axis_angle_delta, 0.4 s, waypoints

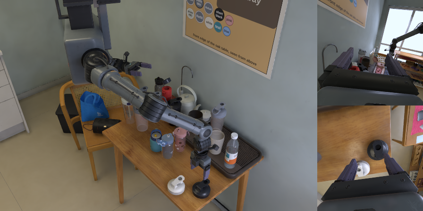R 476 -500 119, 1 0 -100, 46 -89 0, 79. L 310 146 353, 70 -69 18, -70 -71 1, 94. Base. Camera 87 -1533 1410, 14 77 -62, 98 -19 -2

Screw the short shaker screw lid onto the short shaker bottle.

right position: 1.2 -2.9 -4.0; rotation: -0.11 0.10 0.99 1.0; gripper: 5.6
left position: 0.0 0.0 0.0; rotation: -0.15 0.76 -0.64 0.1
base: 0.0 0.0 0.0
